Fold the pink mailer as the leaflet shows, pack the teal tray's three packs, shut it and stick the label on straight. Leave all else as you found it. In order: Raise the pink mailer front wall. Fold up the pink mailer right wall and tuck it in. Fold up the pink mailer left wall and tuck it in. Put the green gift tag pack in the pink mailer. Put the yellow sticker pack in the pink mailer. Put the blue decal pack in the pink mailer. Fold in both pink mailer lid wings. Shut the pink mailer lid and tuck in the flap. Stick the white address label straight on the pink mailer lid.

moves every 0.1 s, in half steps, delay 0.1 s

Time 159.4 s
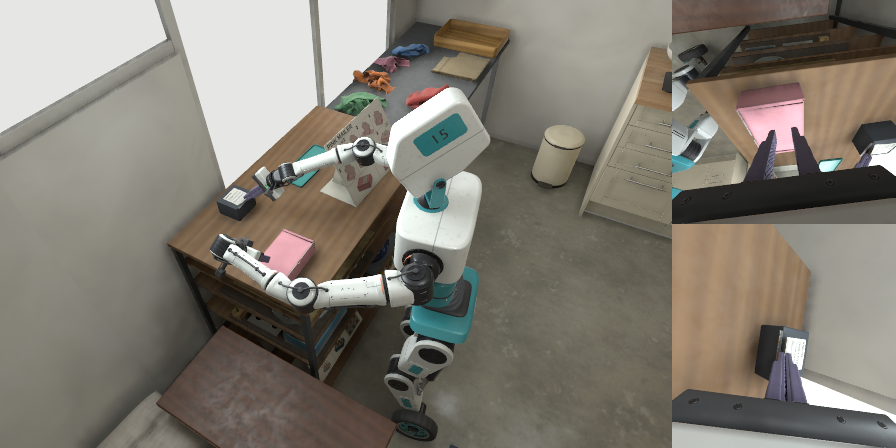C547 R394818593427565521442425533000e515756583 L422811507527582550412500548028e467762432

hold
R508490495
R513472491
R516456492
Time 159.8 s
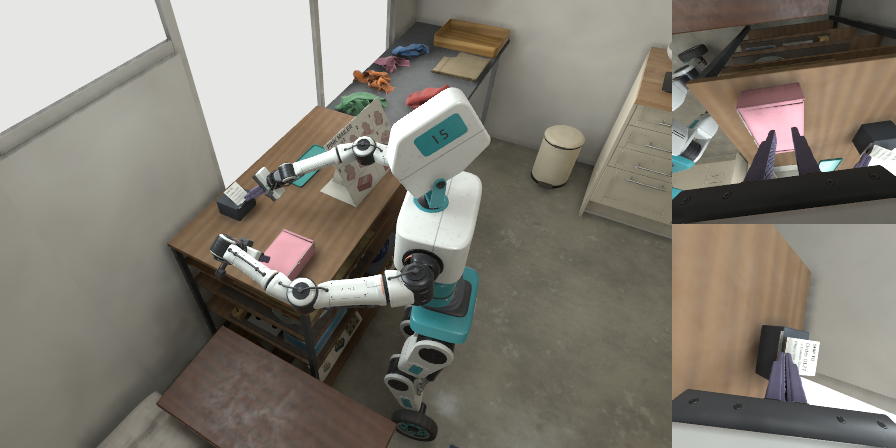C547 R395817592428566521442425532000e517753586 L422811507527582550412500548028e467762432

R520454490
R525452486
R530450483
R537452469
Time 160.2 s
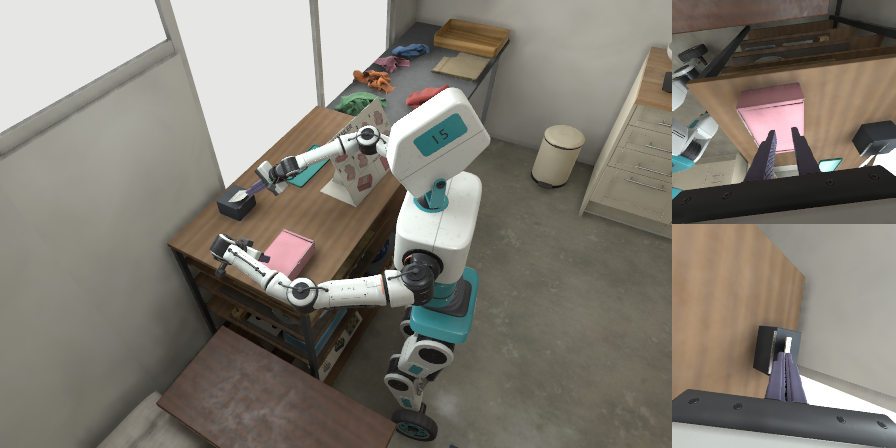C547 R399806589428566521442426533000e521745591 L422811507527582550412500548028e467762432

R545460452
R552476433e517460511
R553492417e510466501
R552500408
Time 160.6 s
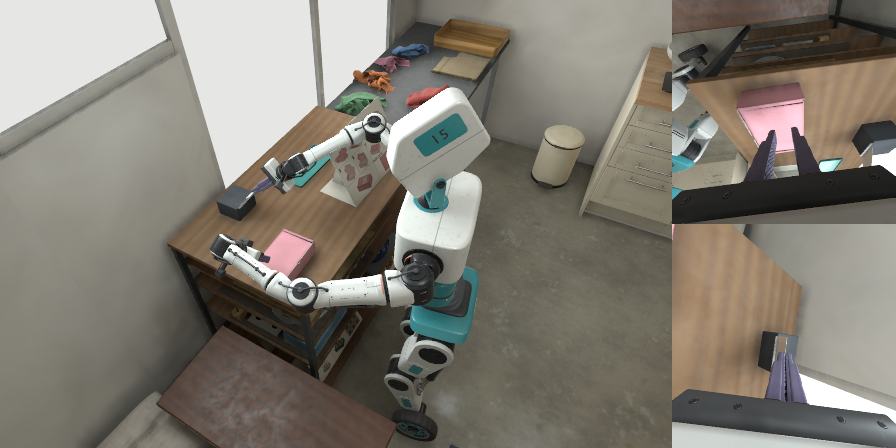C547 R408799579428566521442425532000e524738594 L422811507527582550412500548028e467762432

R552502408
R552502408500498500500
R554502407
R555500409
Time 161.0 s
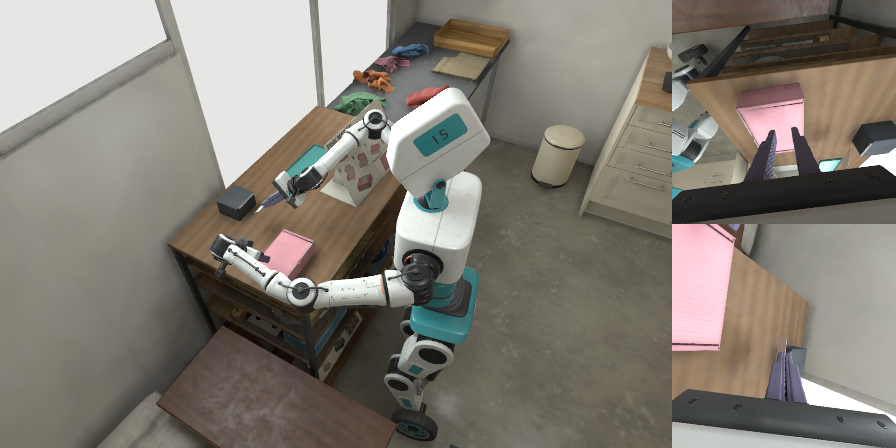C547 R420799559427565521442425532000e524734592 L422811507527582550412500548028e467762432

R554500410e483480463
R554500410
R552502411
R543510427499498498500
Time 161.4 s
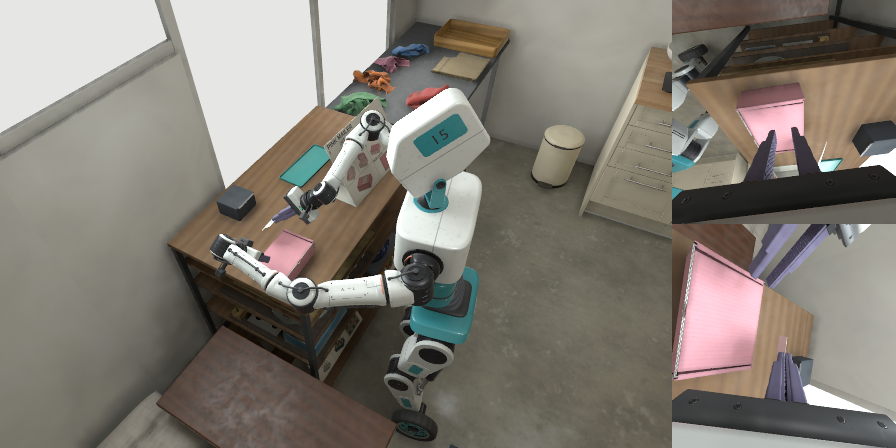C547 R432799539427565520442425532000e520730585 L422811507527582550412500548028e467762432

R532518446
R518516469
R507508486
R503504493
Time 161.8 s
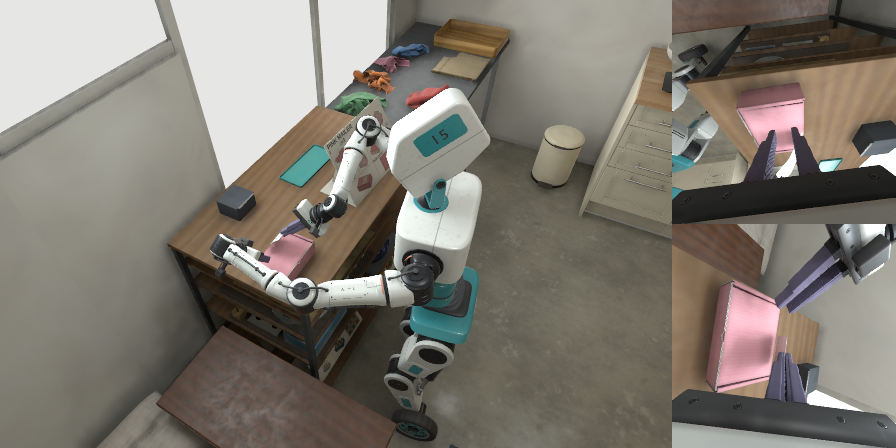C547 R440802526427566520441426532000e516731578 L422811507527582550412500548028e467762432

hold
R500500500
hold
R501502502
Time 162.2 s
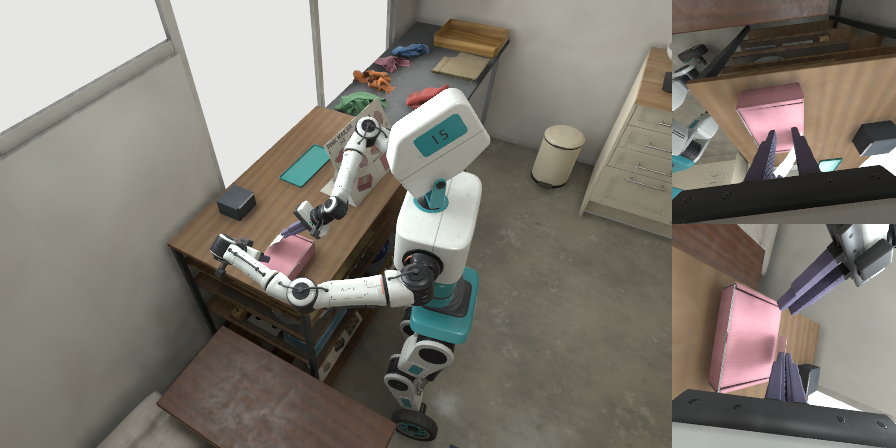C547 R440802526427566519441426532000e516731577 L422811507527582550412500548028e467762432

R509516499500502500500
R518532495 L503502505
R523538492 L520510537
R524538489 L539518575e501508521
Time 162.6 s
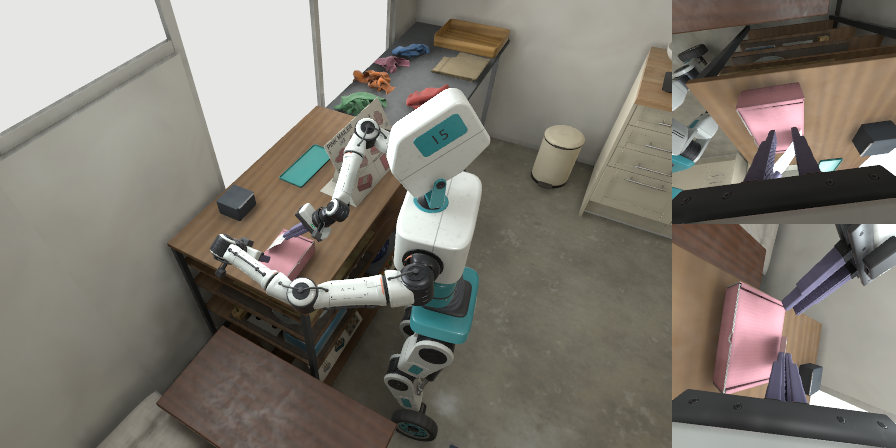C547 R443806525428566520441426532000e515734577 L423811508527582550412500548028e467763433

R523540487 L549522590
R520540490 L547524586
R514542493 L538532569502498499500
R510542493e491518487 L523538547
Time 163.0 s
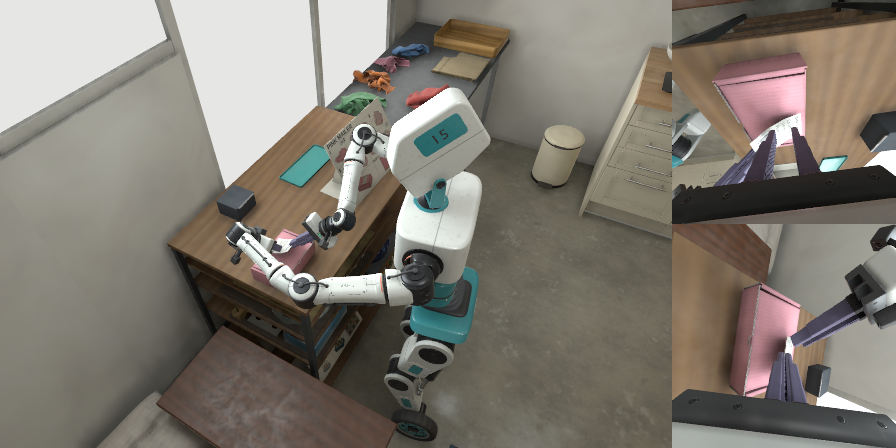C547 R447814523428566520441426532000e513737575 L432816525527582550412500548028e467765438

R505526497 L513540523
R502508499500500500512 L503536505
L499522498
L499514498
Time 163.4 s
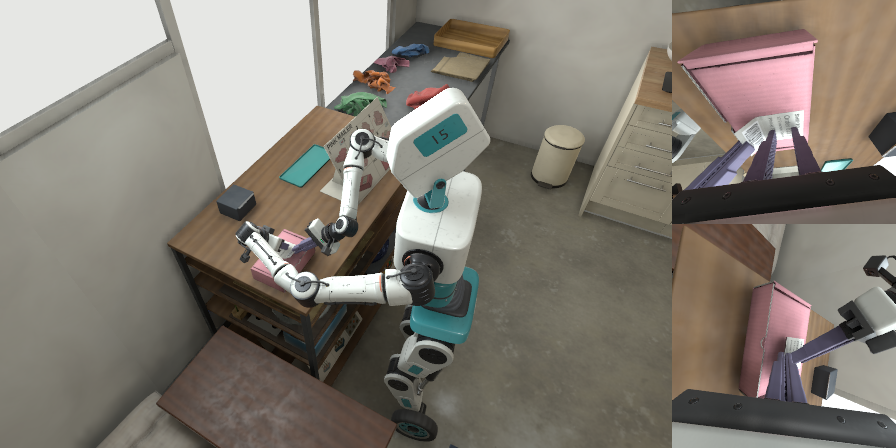C547 R448820522428566520441426532000e512740573 L436823531527582551412500548028e468769442

hold
hold
hold
R502496499
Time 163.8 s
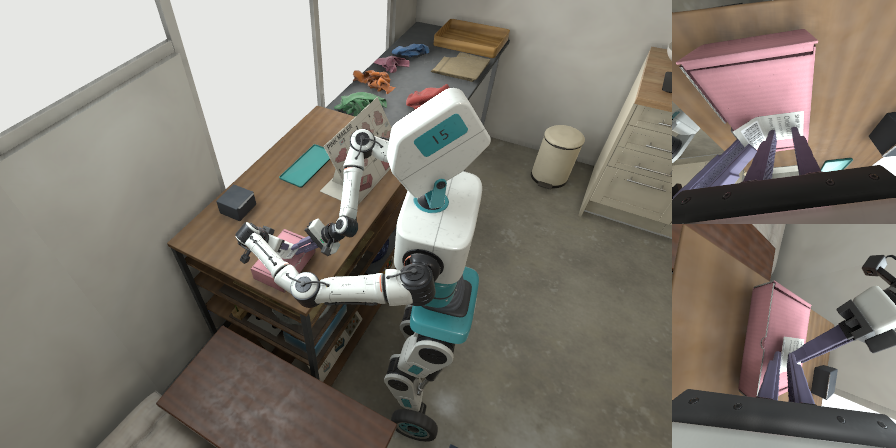C547 R448820522427566520441426532012e512740573 L436823531528581551412500548028e468769442

R508488497
R518478498499500498506 L502510496
R532470508491498494500 L520492487
R545466521481496486512 L541474475
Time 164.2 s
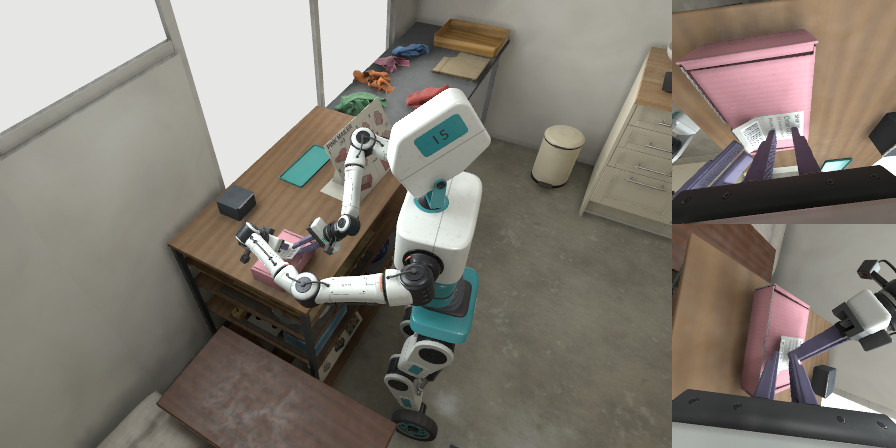C547 R451816522428567519440427533018e514737577 L436823531527582551412500547028e468770439

R555462533472494480500 L546480475e498496439
R558464538469492478500 L537504480e500502460
R535478525478494485500 L520524490
R510494508 L505530497
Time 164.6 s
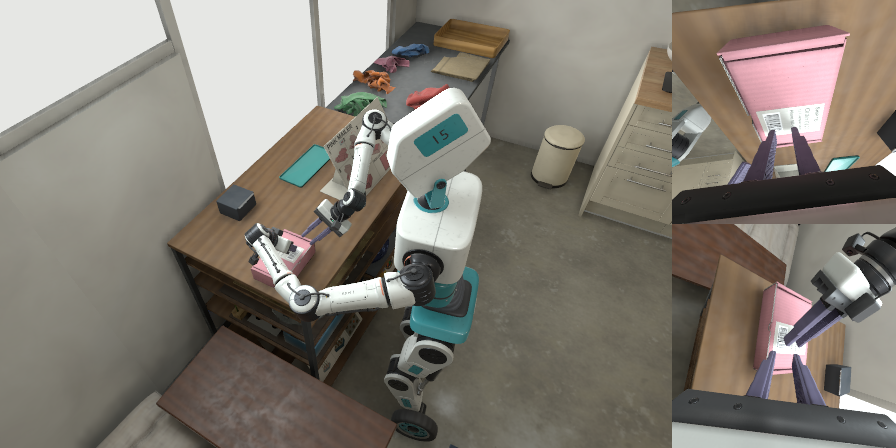C547 R462809528437577503431441542030e526733594 L445821526527582551412499547028e468769430

R501500497499500498500 L501522497
R500500500
hold
hold
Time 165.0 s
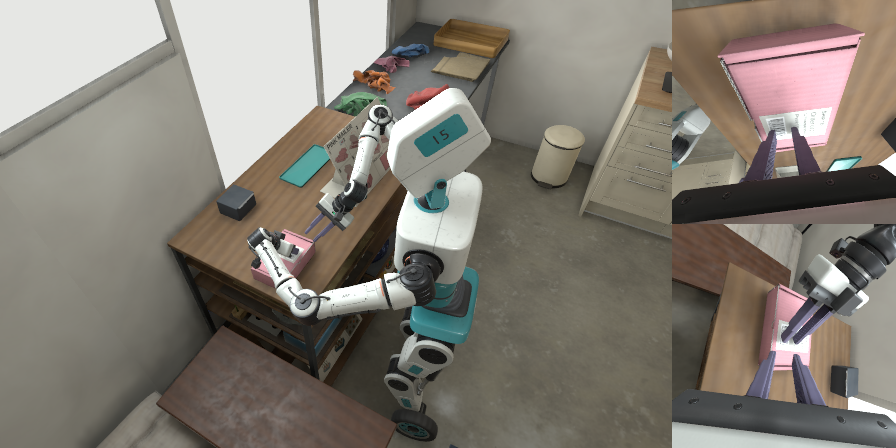C547 R464808529438579500429445543030e528732597 L445824526527581552412499547027e468771428

hold
hold
R497502499
hold
R498502501
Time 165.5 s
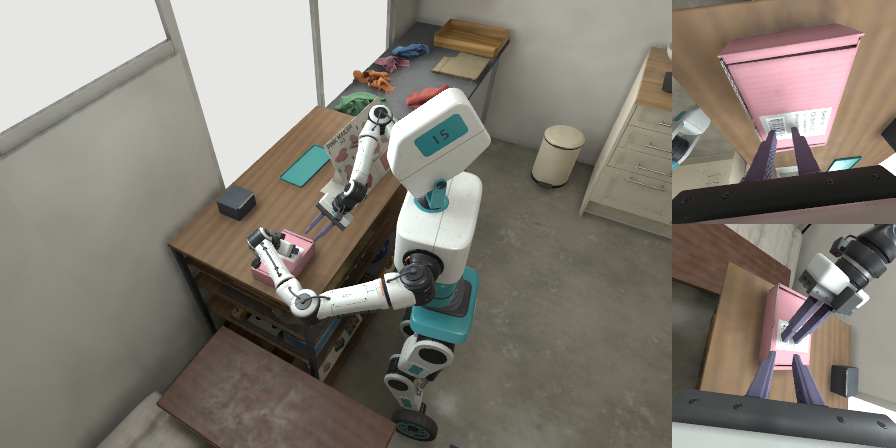C547 R463808529438579500429445543030e528732597 L445824526527581552412499548028e468771428

R498502501
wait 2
R506492513 L489478483
R511482524 L479448464
R514476529 L467440443
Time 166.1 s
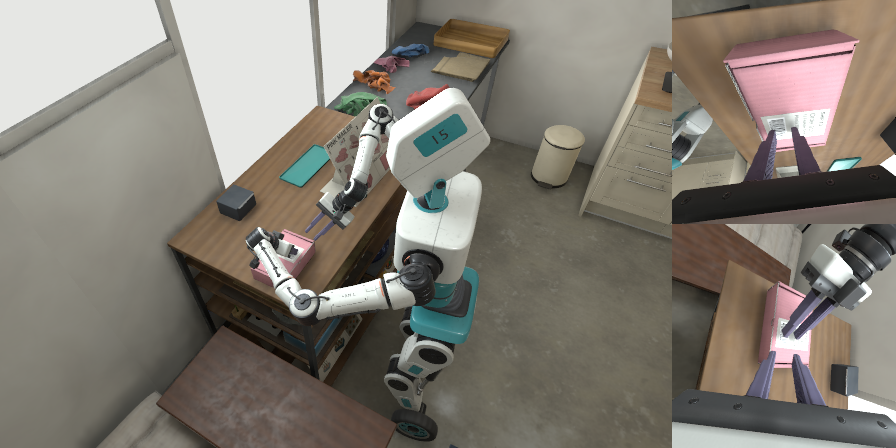C547 R464807531438579500429445543030e531732599 L443819522527582551412499547028e468769426

R516476528 L460460424
R515478526 L451468415
R513478527 L451472415e501476468
R514478529 L454470415e502472470
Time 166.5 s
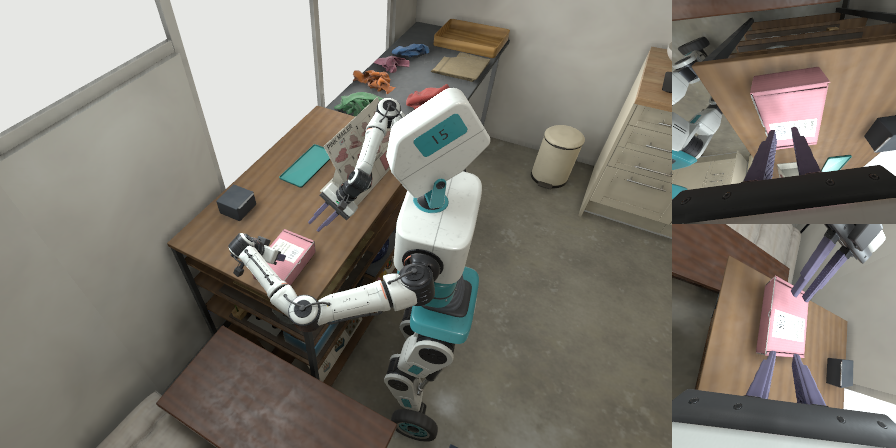C547 R467802537438579500429445543030e536730603 L434811507527582551412500547028e468766420

R516478528 L455470417
R515480526 L456474421
R513482523 L462476431
R507488514 L475484454
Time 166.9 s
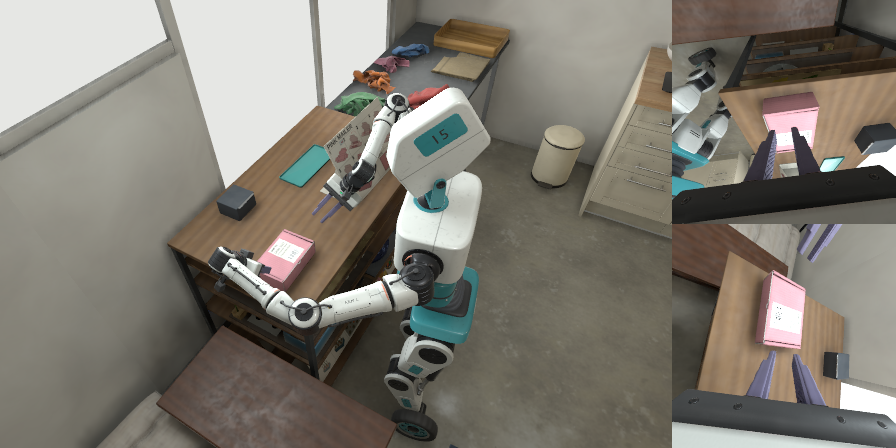C547 R471797543438579500429445543030e544728609 L425805489527582551412500547028e469761415

R503494508 L487492477
L496500493
hold
hold
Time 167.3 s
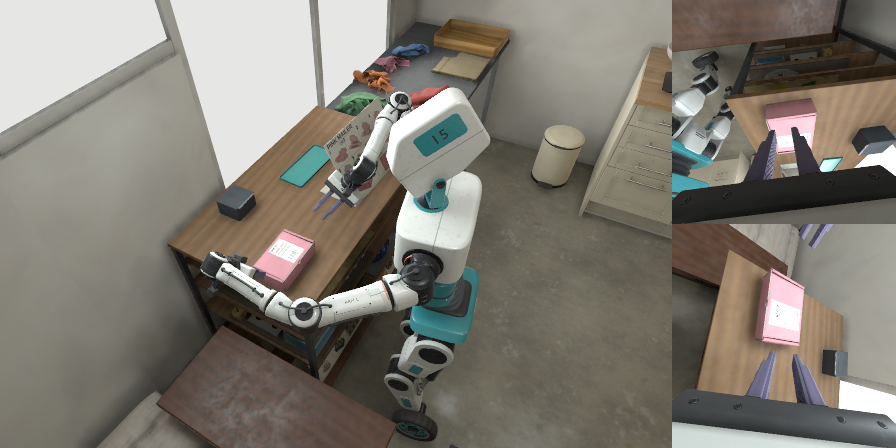C547 R471796544438579500429445543030e546728610 L422803484527582551412500548028e469759414

L500500500
hold
hold
R502500499
Re502492499
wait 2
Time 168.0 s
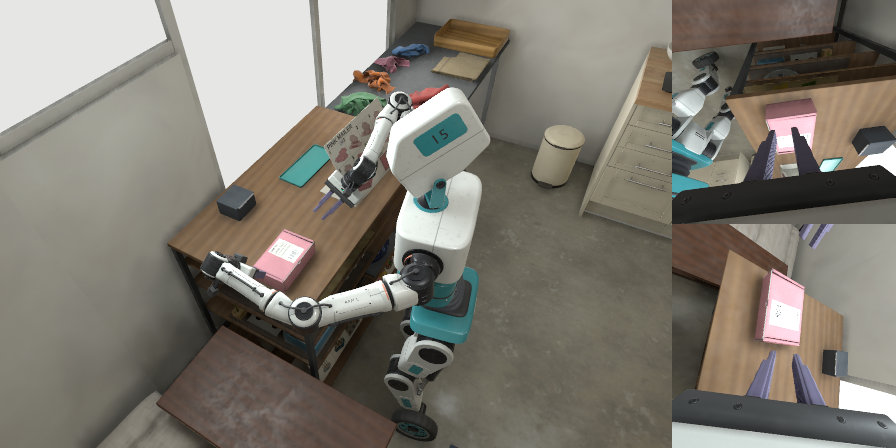C547 R472796544438579500429445543030e546727610 L422803484527582551412500548028e469759414

hold
hold
hold
hold
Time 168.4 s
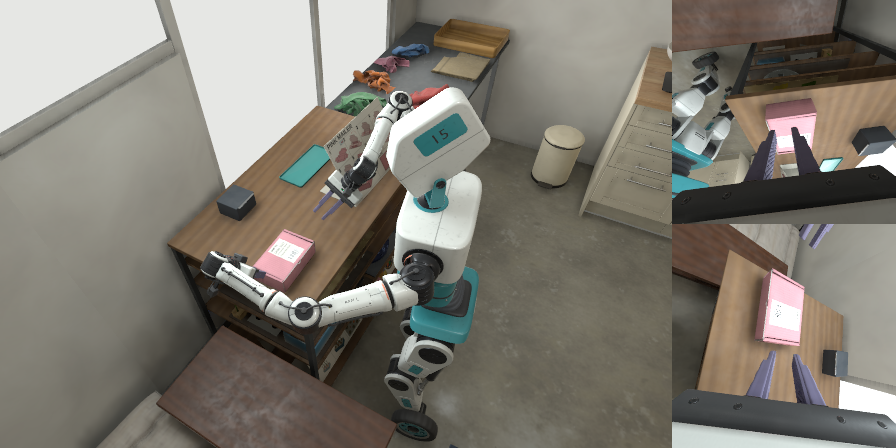C547 R472796544438579500429445543030e546727610 L422803484527582551412500548028e469759414

hold
hold
hold
hold
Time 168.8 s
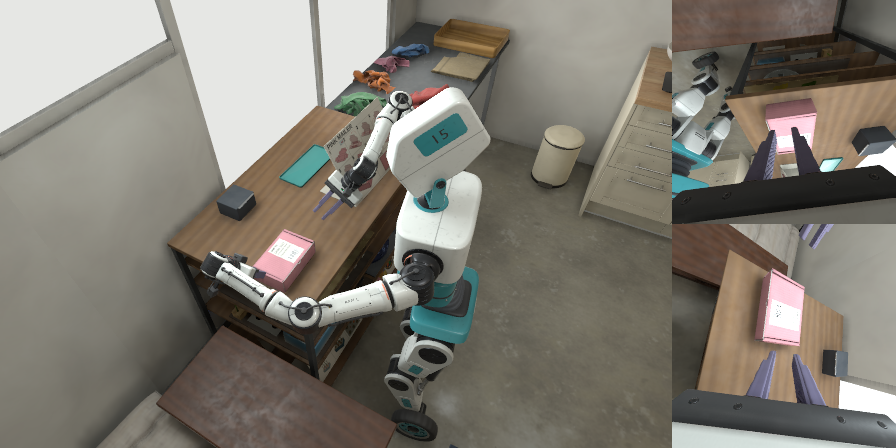C547 R472796544438579500429445543030e546727610 L422803484527582551412500547028e469759414

done
